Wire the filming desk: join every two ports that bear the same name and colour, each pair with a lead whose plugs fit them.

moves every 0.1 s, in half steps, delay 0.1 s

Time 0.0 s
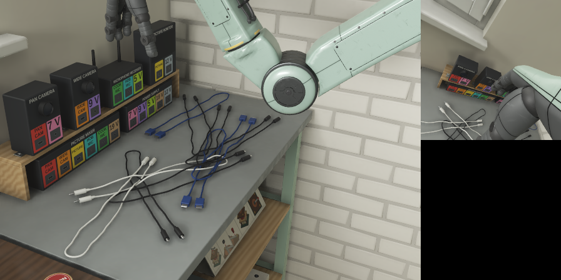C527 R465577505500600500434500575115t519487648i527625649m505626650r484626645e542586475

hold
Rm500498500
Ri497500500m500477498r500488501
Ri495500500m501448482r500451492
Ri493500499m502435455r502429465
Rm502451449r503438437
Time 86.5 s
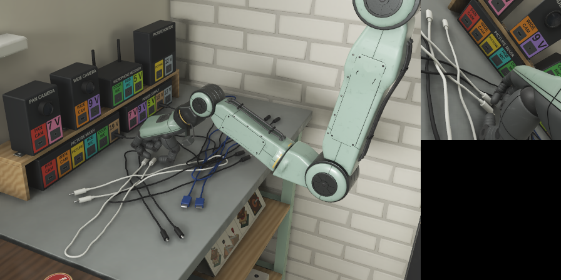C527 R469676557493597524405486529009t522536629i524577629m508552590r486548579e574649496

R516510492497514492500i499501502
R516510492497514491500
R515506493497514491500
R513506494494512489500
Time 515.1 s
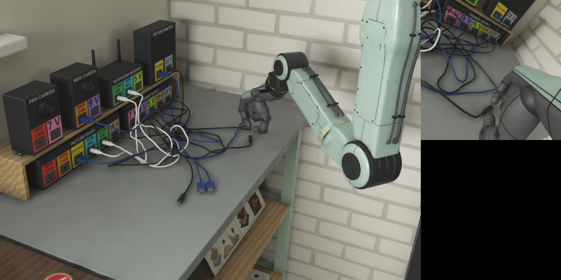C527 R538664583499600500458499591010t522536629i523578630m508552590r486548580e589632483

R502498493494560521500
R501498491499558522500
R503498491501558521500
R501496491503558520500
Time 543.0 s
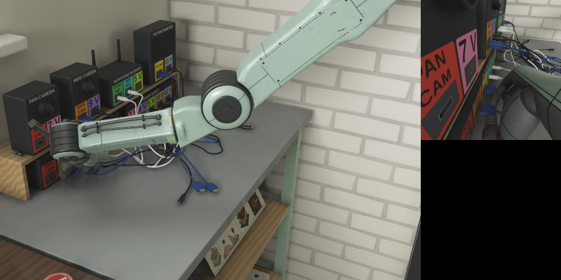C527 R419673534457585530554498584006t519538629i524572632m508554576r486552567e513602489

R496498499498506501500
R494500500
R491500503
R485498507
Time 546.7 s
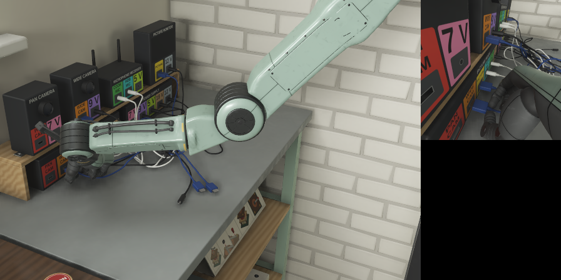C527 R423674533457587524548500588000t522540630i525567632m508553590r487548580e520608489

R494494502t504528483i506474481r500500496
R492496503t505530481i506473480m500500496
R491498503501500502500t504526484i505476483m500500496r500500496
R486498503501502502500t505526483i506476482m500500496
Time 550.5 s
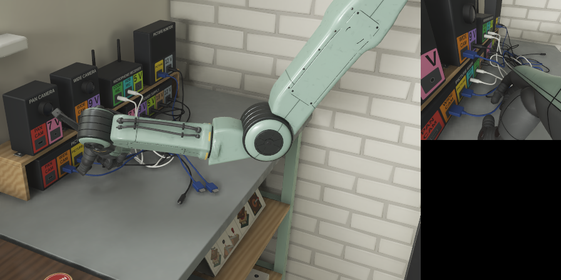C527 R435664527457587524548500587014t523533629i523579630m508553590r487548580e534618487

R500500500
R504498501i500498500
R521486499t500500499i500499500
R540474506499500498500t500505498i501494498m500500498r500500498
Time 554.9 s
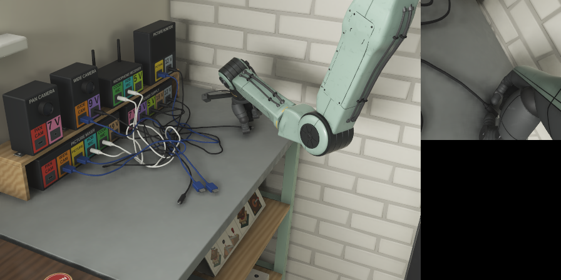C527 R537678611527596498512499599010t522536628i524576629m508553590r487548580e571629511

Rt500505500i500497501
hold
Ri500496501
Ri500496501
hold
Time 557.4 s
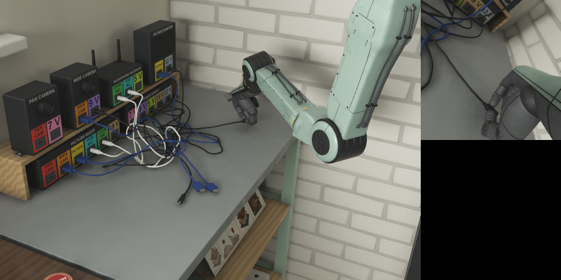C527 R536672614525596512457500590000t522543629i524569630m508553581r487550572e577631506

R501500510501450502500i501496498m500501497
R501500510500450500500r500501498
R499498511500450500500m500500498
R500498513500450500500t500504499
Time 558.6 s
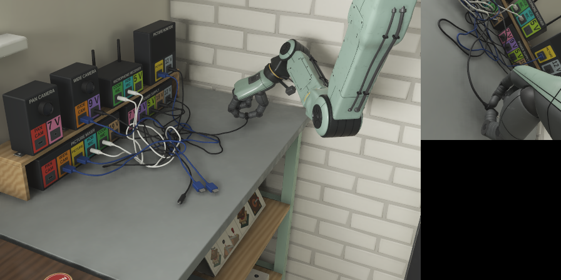C527 R536672622499596528400499497000t522543629i525569630m508554576r487552568e580625527

R500502513500450500500
R500502513498450501500
R502504512497452499500
R502506512499452498500
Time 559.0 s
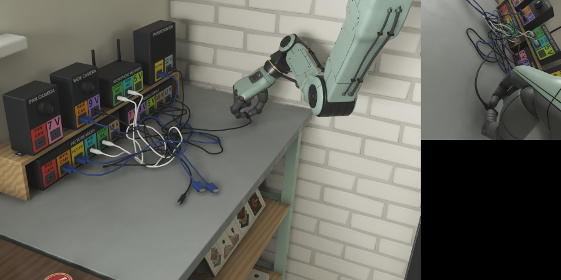C527 R535673625488596526408500460000t523543629i525569630m508554576r487552568e579618542

R500506513500452500500
R499506511500456500500
R499508509499466498500
R501514510499480498500
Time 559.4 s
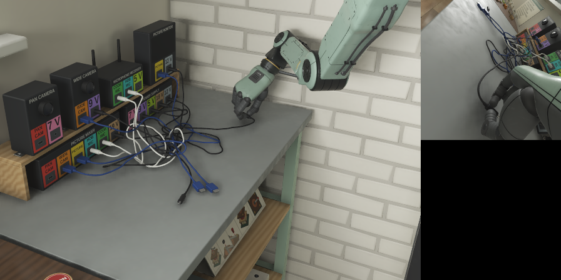C527 R535674627480596520429500430000t523543629i525569630m508554576r487552568e577607556

R501516508
R501510504
Rt500503499
Rt500501499i500497498m500500502r500499501
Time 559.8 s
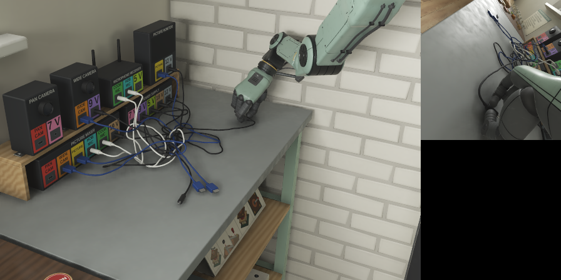C527 R535677628479596518435500424000t523543629i525569630m508554576r487552568e575601562

Ri500497499m500499504r500499503
Rt500501500i500498499m500499503r500499502
Rt500501500i500499500m500500499r500501500
Rt500501500i500501500r500501498
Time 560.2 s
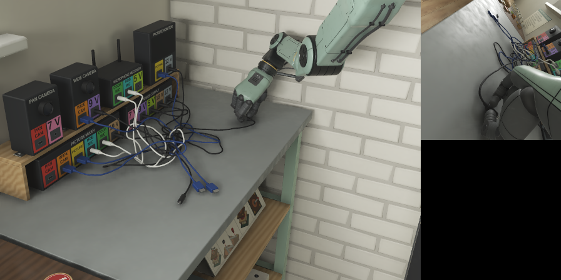C527 R535677628479596518435500424000t522543629i524569630m508553579r487551570e575601562

R500500500t500500499
Rt500499500i500501500m500500499
Rt500498500i500501500
Rt500496500i500504499
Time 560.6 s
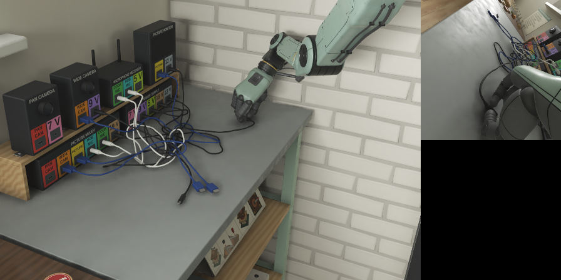C527 R535677628479596518435500424001t523542629i524570631m508553577r487552568e575601562

Rt500492500i500507499m500499504r500499503
Rt500494500i499507500m500500507r500498507
Rt500497500i499503501m500498509r500497508
R500498500m500500507r500498507
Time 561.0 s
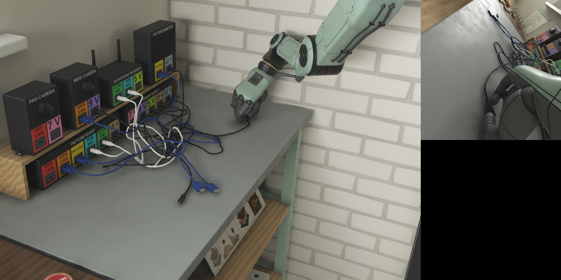C527 R535677629479596518435500424010t523535629i524577630m508552580r487550571e575601562

R500490500i500499500m500500506r500499505
R500482500
R500476500
R500472500500504500500m500500501r500500501
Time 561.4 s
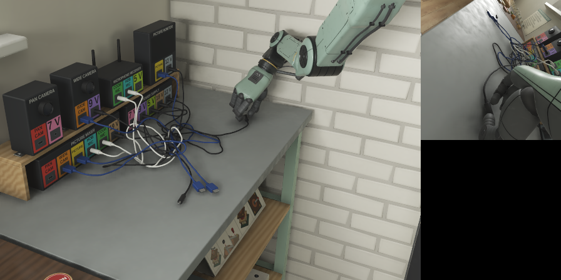C527 R535675629479596518435500424010t522535629i523577631m508552588r487548579e575601562

R501474497500520500500m500500501
R500480494500538500500
R499484492501554502500
R502488493501564502500
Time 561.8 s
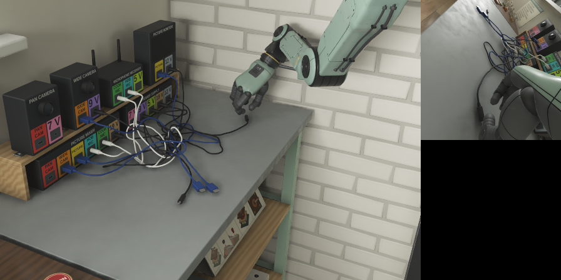C527 R535670628483596521424501435010t523535629i523577631m508552589r487548580e577608555

R502492493501568502500
R499494492500570500500
R499494492500572500500
R500492494501572502500
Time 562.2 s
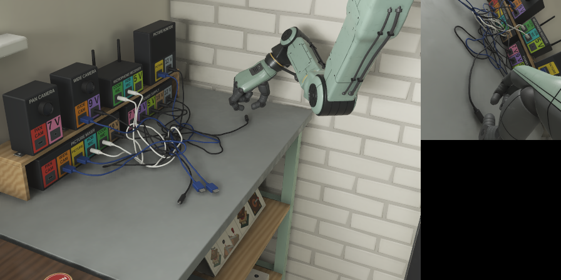C527 R536668627495596527402500480010t523535629i523577631m508552589r487548580e580620538

R502494493499570503500
R502494493494568502500
R500494494489568504500
R500496494484566509500
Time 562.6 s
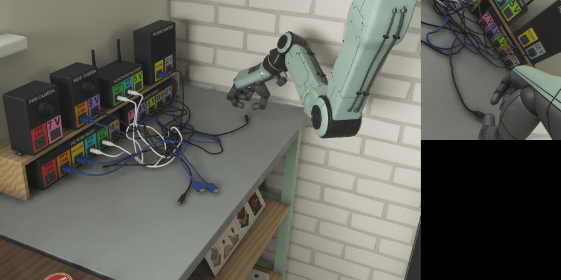C527 R537666625508597523406500533010t523535629i523577631m508552589r487548580e579626524

R502498493483566512500
R502496493485566513500
R502496493487564517500
R501496491489564518500
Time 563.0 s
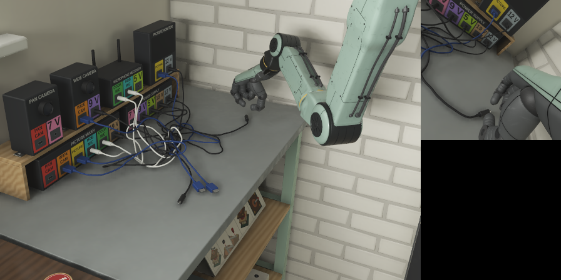C527 R537665623507599507434500575010t523535629i523577631m508552589r487548580e578628519

R504496492491564518500
R501496491494564519500
R501498491494562521500
R501498491499562522500
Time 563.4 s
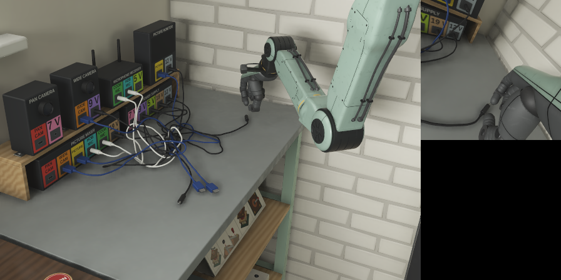C527 R537664621494600499478499597010t523535629i523577631m508552589r487548580e578629514

R501500491501562521500
R499498492503560520500
R499498492504560518500
R499498490508560516500
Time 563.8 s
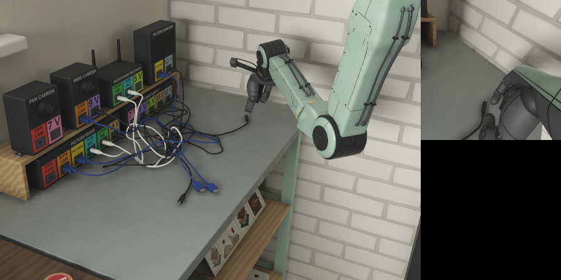C527 R537664620478597506524500597010t523535629i523577631m508552589r487548580e578630509

R499498492510560518500
R499500492510560518500
R499502492511560515500
R497502492515558512500
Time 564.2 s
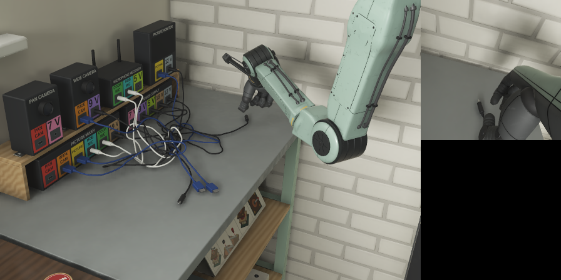C527 R537663618472593524565500576010t523535629i523577631m508552589r487548580e577631506

R496502493516558509500
R496500493516560509500
R496500493513556506500
R498504494507550502500
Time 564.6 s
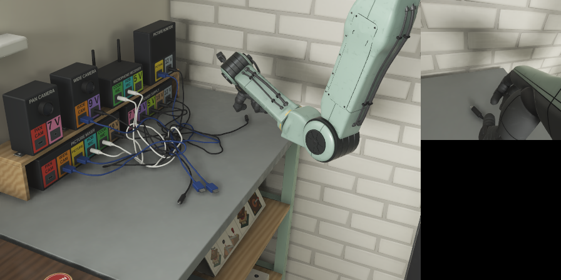C527 R537663618480586546592500540010t523535629i523577631m508552589r487548580e572630508

R497506497503538501500
R497508499498524501500
R500506500498512501500
hold
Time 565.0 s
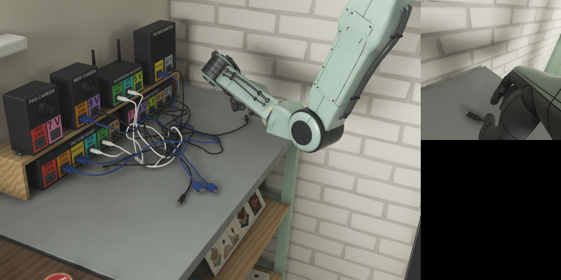C527 R537664617494584553599500511010t523535629i523577631m508552589r487548580e565627514

hold
R498506507500502500500
R499512515500506500500
R498520526500508500500
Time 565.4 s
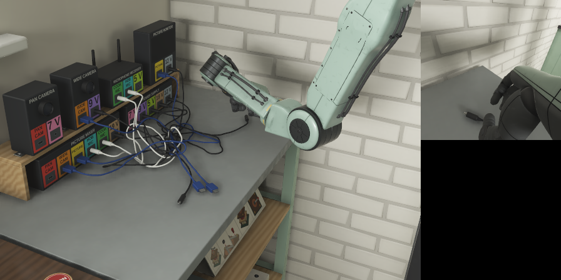C527 R537665618495584553600500509010t523535629i523577631m508552589r487548580e564627515

R498528532498508501500
R498534532498508501500
R499536530
R499536522
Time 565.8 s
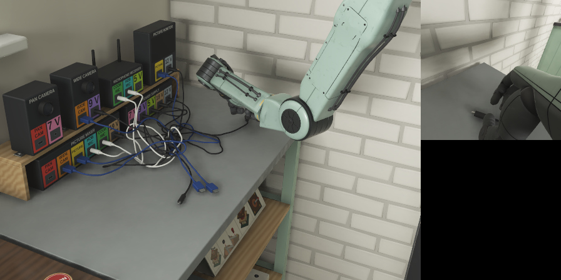C527 R537671624499585553600500502010t523535629i523577631m508552589r487548580e560624522

R499532511
R501522502
R500514500
hold
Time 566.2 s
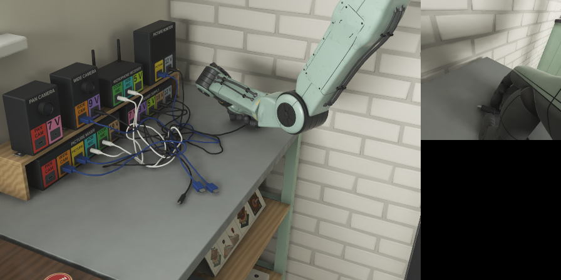C527 R537678627499585553600500502010t523535629i523577631m508552589r487548580e559622525

R499506498500500500500t499500500
hold
hold
Rt499503500i500497500
Rt499504500i500495500
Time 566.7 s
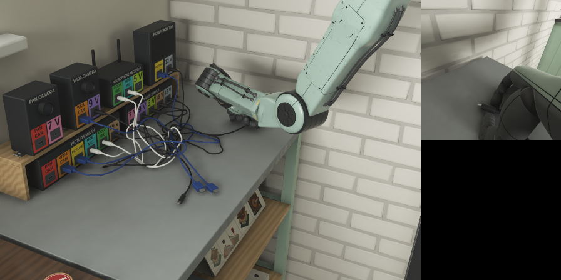C527 R537678627499585553600500502010t523536628i524577630m508552589r487548580e558622525

hold
Ri500495500
Ri501495500
Rt500501500i501495500
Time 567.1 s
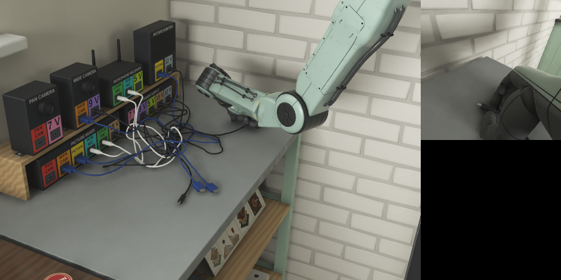C527 R536678627499585553600500502003t523539628i524572631m508552589r487548580e558622525

Rt500502500i501495500
Rt499503500i500495500
Rt499500500i500499499
Rt499503499i500497498m500500498r500500498
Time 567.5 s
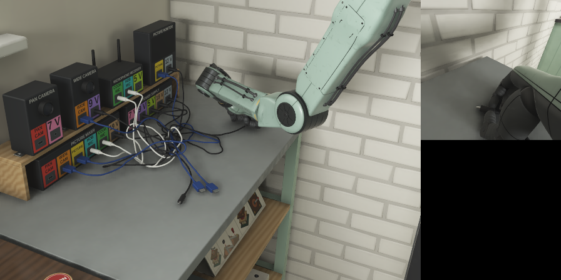C527 R536678627499585553600500502000t523540628i525567631m508552589r487548580e558622525

Rt500505498i501495497m500500496r500500496
hold
R500502500m500500496r500500496
R500494500m500500496r500500497
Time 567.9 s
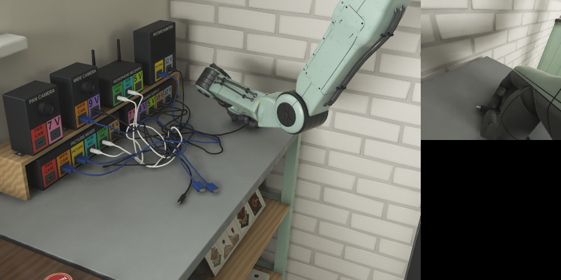C527 R536678627499585553600500502000t523541628i525566630m508552586r486548576e558622525

R500486500m500500496r500500497
R500478500t500503499i500497499m500500496r500501497
R499480498t500502500i500498500m500500497r500501497
Ri500498499
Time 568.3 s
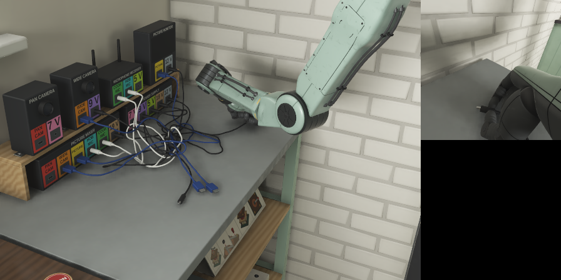C527 R536675627499585553600500502000t522541628i525566631m508552581r486549572e559622524

Rm500500501r500501500
Rr500500501
hold
R497486499t501504498i501496498
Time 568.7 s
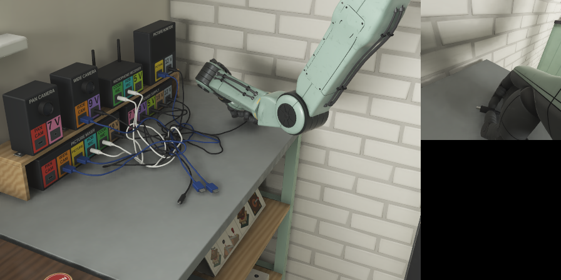C527 R536674627499585553600500502000t522541629i525567631m508552581r486550572e559622524

R492466496t501505498i501495498m500501498r500501498
R480448492500492500500t501506498m500500497r500501497
R463438485500480500500i501495498m500500497
R451438479499470498500t501506498i501494497m500501497r500501497
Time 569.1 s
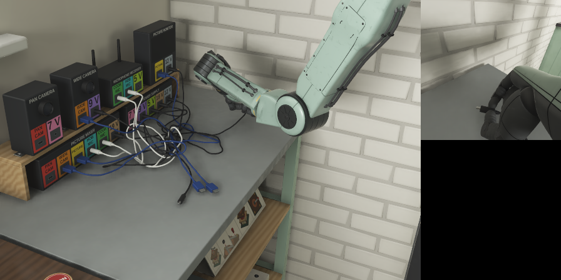C527 R533666626496585553600500507000t522541629i525566631m508553579r486551570e559623523

R441446473499464498500t500507497i501493496
R432452474498464501500t501508496i502492495m500501498
R428458473498464501500t501509496i502491495
R426462474500462500500t502510495i502490494
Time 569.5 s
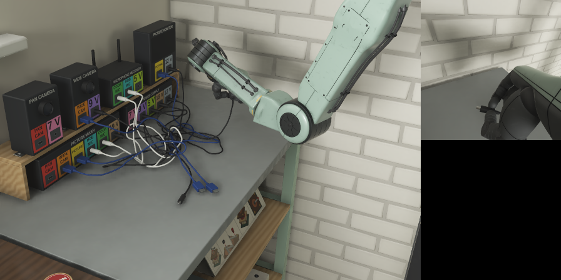C527 R519654620483585549595500532000t522541629i525566631m508554576r486551568e559625518

R426468474500462500500t501512495i501489494
R424472475498462501500
R420476476497462499500
R419478479500462500500t502511494
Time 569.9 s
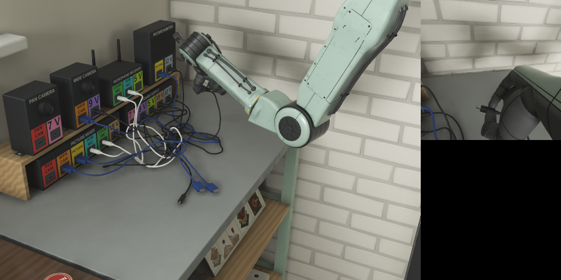C527 R501647614471586542581500558000t522542629i525566631m508554576r486551568e557625515

R417482479500462500500t502508496i502492495
R414488482498464501500t502509496i502491495
R409494486498466501500t501510495i502490494
R413502491500470500500t501511494i502489493
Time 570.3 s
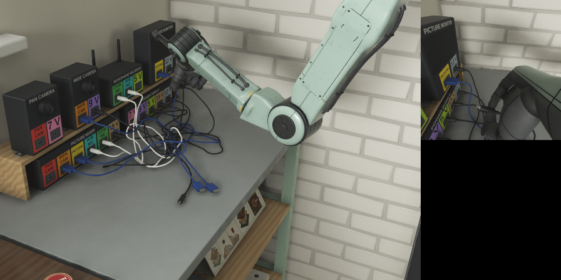C527 R482644609461587531562500578000t522542629i525566631m508554576r486551568e553624515

R422508499500478500500
R439514506498486501500i502489494
R458516508
R477512508
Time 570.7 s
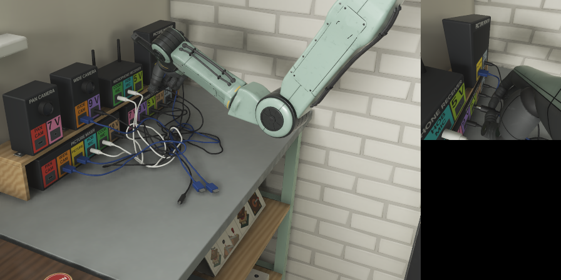C527 R466646609458587525550500587000t522542629i525566631m508554576r486551568e547620517

Rt501509496i502490495
Rt501508496i502491495
Rt501505498i501495497m500500499
hold
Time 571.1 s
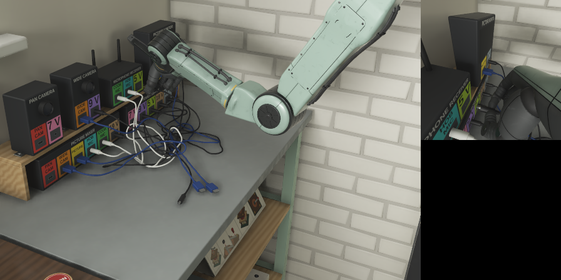C527 R464647609457587525550500587000t522542629i525566631m508554576r486551568e545619518

R500500500
hold
hold
R491500505499504496500
R480498511498506494500
